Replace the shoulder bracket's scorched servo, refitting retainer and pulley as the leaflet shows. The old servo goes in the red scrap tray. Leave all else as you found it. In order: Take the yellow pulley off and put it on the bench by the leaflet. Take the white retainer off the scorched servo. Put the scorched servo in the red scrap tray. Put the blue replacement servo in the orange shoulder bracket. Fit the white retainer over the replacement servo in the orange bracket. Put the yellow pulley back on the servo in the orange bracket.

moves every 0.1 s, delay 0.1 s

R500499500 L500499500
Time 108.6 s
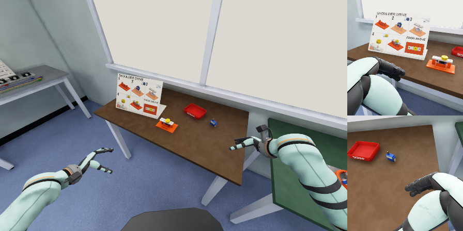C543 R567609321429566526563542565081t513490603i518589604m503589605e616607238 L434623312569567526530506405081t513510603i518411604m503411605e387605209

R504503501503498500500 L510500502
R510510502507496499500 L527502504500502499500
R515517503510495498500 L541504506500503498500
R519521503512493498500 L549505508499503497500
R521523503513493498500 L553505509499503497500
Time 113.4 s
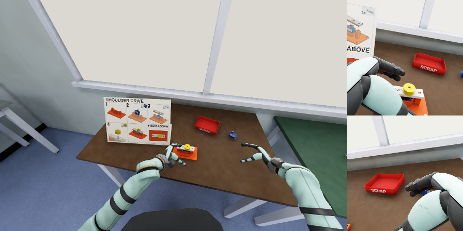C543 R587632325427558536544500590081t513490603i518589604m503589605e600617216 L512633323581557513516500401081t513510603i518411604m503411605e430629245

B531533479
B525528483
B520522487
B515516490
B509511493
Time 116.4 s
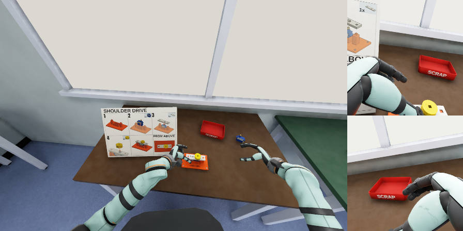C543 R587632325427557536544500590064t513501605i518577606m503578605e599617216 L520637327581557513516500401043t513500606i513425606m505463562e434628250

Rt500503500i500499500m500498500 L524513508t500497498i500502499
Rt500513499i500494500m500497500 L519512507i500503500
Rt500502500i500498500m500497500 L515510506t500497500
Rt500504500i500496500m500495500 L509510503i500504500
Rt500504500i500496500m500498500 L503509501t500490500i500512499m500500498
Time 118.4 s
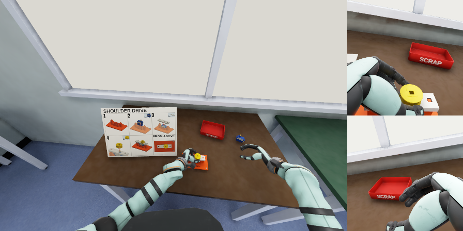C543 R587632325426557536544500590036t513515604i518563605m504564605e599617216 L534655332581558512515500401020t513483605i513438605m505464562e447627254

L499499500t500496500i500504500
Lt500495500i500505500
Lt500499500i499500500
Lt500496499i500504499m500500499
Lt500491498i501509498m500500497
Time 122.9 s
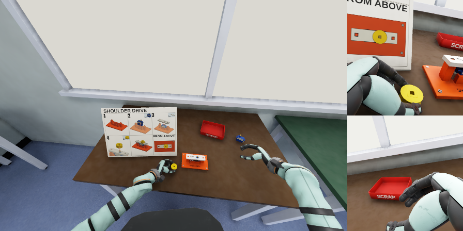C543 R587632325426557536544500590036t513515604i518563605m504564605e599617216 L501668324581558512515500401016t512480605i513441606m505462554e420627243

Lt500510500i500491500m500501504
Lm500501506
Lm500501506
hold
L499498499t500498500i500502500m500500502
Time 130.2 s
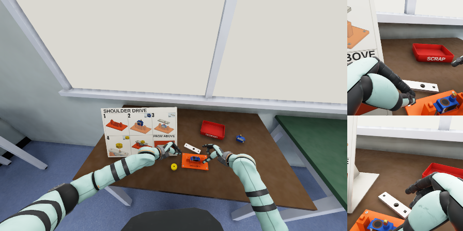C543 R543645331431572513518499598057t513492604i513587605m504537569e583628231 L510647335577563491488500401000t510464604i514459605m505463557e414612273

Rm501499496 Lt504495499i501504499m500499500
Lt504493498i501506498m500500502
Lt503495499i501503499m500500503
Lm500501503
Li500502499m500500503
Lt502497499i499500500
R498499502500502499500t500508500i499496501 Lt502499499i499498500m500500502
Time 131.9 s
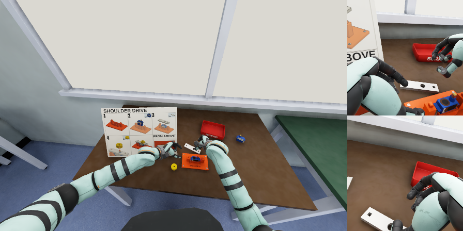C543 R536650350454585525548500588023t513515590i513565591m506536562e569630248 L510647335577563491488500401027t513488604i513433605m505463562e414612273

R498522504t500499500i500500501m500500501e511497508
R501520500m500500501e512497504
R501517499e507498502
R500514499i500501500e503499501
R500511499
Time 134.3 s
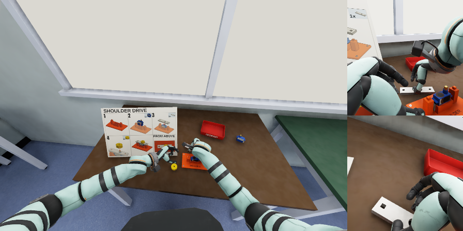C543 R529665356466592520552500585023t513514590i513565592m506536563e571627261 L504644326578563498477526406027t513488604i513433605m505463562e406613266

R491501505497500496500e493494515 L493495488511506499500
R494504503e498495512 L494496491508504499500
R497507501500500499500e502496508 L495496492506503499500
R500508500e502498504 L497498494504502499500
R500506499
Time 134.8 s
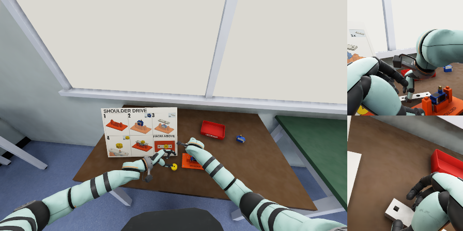C543 R525668358471594518552500585023t513514590i513565592m506536563e569624268 L500643322579561502470542414027t513488604i513433605m505463562e400611261

R500504499
R501503499
hold
R500499499
hold
hold
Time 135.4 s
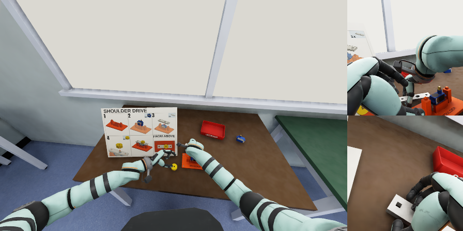C543 R525671358471594518552500585023t513514590i513565592m506536563e569624269 L500643321579561502470543415027t513488604i513433605m505463562e400611261

Rt500502500i500498500
Rt501504500i501495500
hold
Rt500503500i500495500
Rt500502500i500495500
Ri500495500 L500498499
Rt500501500i500499500
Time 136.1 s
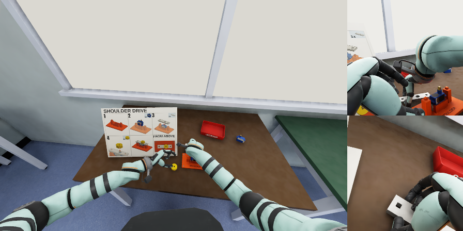C543 R525671358471594518552500585016t514519590i514558592m506536563e569624269 L500643321579561502470543415027t513488604i513433605m505463562e400611261

Rt500502499i500497498m500500499
Rt500507498i501493497m500500497
Rt501510497i502489495
Rm500500497
Rt501512496i502488495m500500497
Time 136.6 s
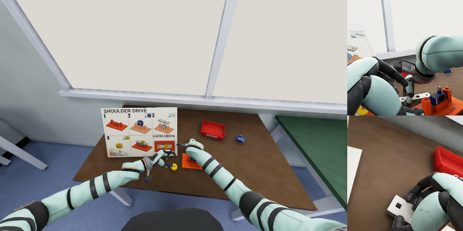C543 R525671358471594518552500585014t514520590i514556591m506536560e569624269 L500643321579561502470543415027t513488604i513433605m505463562e400611261

hold
Rm500500497
Rt501511496
hold
R501494499m500500498
R501488499
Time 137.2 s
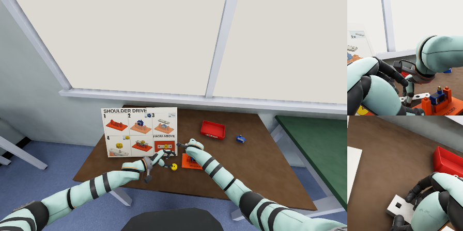C543 R525671358471594518552500585013t514521591i514557592m506536556e569624269 L500643321579561502470543415027t513488604i513433605m505463562e400611261

R500481499
R500475499i502487494m500501498
R500474499
R500475500e500499504
R500478500e500498505
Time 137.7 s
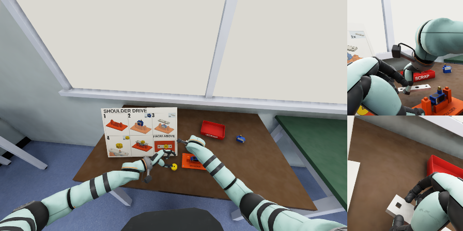C543 R525661358470594518552500585014t515520591i514556592m506537553e569624268 L500643321580561502470543415027t513488604i513433605m505463562e400611261

R501481500e502497506
R500488499e503497505
R500495499
hold
hold
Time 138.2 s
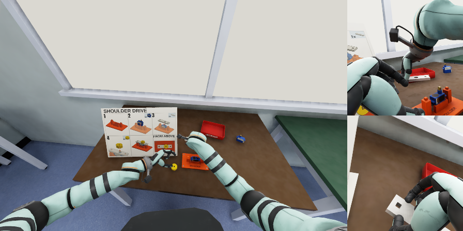C543 R525653358471594518552500585014t515520591i514556592m506537553e570623270 L500643321579561502470543415027t513488604i513433605m505463562e400611261

R501489495497499504500 L502497498504502500500
R502479491494498508500 L504494496508504499500
R503476488492498511500 L506492495512506499500
R503476486490497513500 L507491494515507499500
R503481485490496514500e503501498 L507490494516508498500
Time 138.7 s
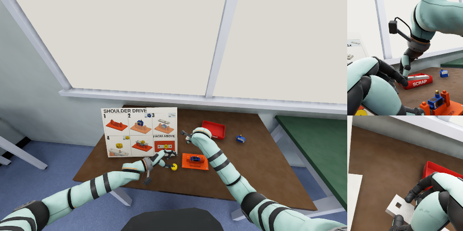C543 R526646355460591510549512586014t515520591i514556592m506537553e570624269 L502641320580560504466552422027t513488604i513433605m505463562e400611261

R503486485490496515500 L507490494516508498500
R503489485489497515500 L507491493517508498500
R503490485489497515500 L507490493517508498500
R503490485489496515500 L507490494517509498500
R503490485489496515500 L507491494516509498500
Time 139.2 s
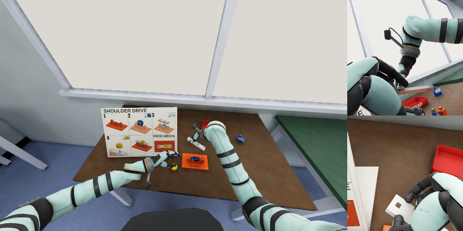C543 R526638346436577491537541584014t515520591i514556592m506537553e571625266 L505636317583554510458574448027t513488604i513434605m505463562e401611263

R503491486489496515500 L507491494516508498500
R503492486489496515500 L507491494517508498500
R503491486490496515500 L507491494517508498500
R502491486490497515500t499511495 L506491494517508498500
R502491485489497515500 L506490494517509498500
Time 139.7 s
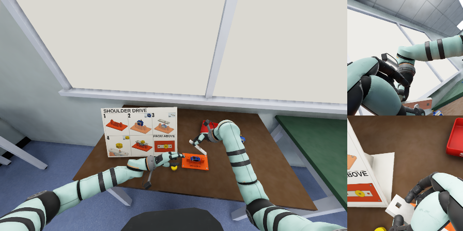C543 R527633338419552473516564576014t515520591i514556592m506537553e574625265 L509632315587547513456587481027t513488604i513434605m505463562e404610268

R502491485489496515500 L507490494516509499500
R502492485489496515500 L507490494516508499500
R502492485489496515500 L507491494516508498500
R501491485490496515500 L507491494516508498500
R501491486491497514500e503501494 L506491495516508498500
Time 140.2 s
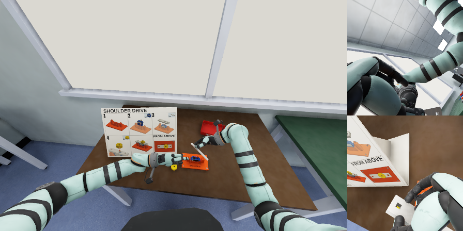C543 R527628330411521460490579561014t513521591i514556592m506537553e580624263 L513627312591540513458590516027t513488604i513434605m505463562e407608273

R501492486491497513500 L508491496514507498500
R500493487492497512500 L510493497512506499500
R500494489493497510500 L516497501508504500500
R500494490494498508500 L521501505504502500500
R500495492495499506500 L519502506
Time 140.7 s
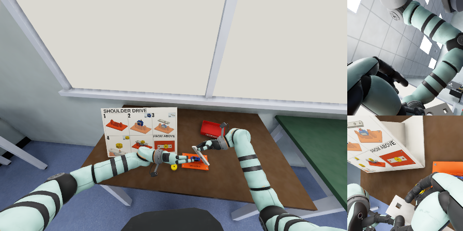C543 R527624323412493454468582547014t513521591i514556592m506537553e582625259 L519623311593534511464584541027t513488604i513434605m505463562e413606280

R500496494497499505500 L514502504
R500497496498499503500 L507500501
hold
hold
L499499499
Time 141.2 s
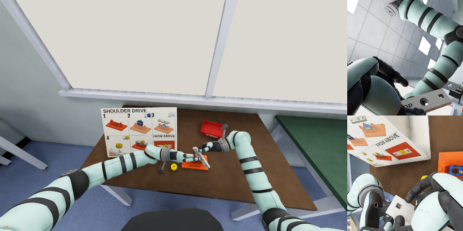C543 R527622320413483453461582542014t513521591i514557592m506537553e583625258 L525625313593534511464583543027t513488604i513434605m505463562e419607282

hold
hold
L505500501502500502500
L510502503503500503500
L511503504503500503500
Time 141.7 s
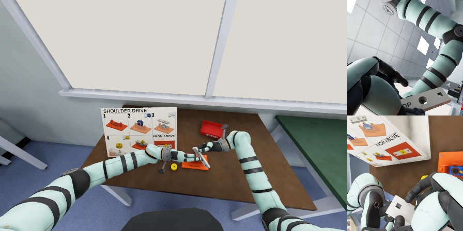C543 R527622320413483453461582542014t513521591i514557592m506537553e583625258 L527625314593536511463582544027t513488604i513434605m505463562e420607283

L510502504
L509501502
L506500501
hold
hold
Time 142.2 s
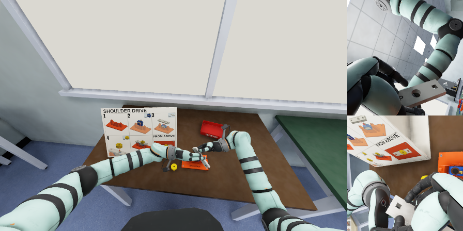C543 R527622320413483453461582542014t513521591i514557592m506537553e583625258 L532627316592537512461580546027t513488604i513434605m505463562e425606285

Lt500497500i500503500
Lt500495500i500505500
Lt500495500i500505500
Lt500496500i500505500
Lt500496500i500505500
Rt502511495 Li500505500
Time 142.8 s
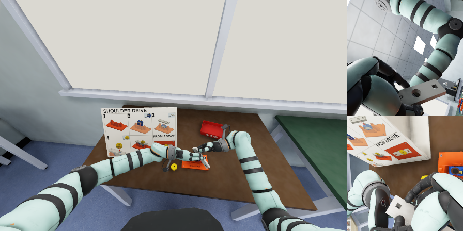C543 R527622320413483453461582542014t513521591i514557592m506537553e583625258 L532627316592537512461580546018t513483604i513440605m505463562e426606285

Lt500496500i500506500
Lt500496500i500501500
Lt500501500i500502499
Lt500494499i501510498m500500499
Lt501486496i503518495m500500497
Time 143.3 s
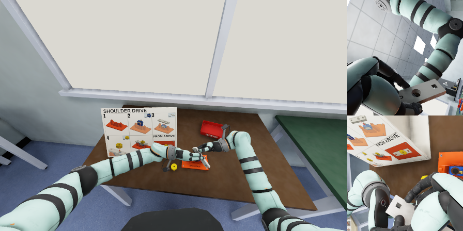C543 R527622320413483453461582542014t514521591i514557592m506537553e583625258 L532627316592537512461580546015t513480604i512442606m506463562e426606285

Lt502480494i504522492
Lm500500497
Lt501480494i502521492m500500497
Lt501480494
Rt501506498i501493498 Lm500500497
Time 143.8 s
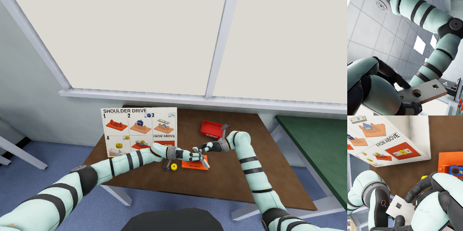C543 R527622320413483453461582542014t513521591i514557592m506537553e583625258 L532627316592537512461580545013t513479604i512444605m506463557e426606285

Rt499500500i500499500
Rt500499500i500501500
Rt500498500i500502500 Li504520493m500500498
Rt500497500i500502499
Rt499497500i499502499
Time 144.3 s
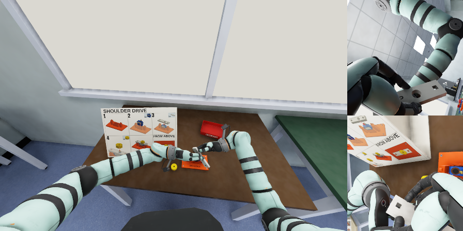C543 R527622320413483453461582542016t513519591i514559593m506537553e583625258 L532627316592538512461580546013t512479604i513445605m506463554e426606285

Rt499492500i499508499m500499504 Lt503480494m500499499
Rt499492500i499508500m500499506
Rt500495500m500499507
Ri500502500m500500505
Rt501500500m500500504
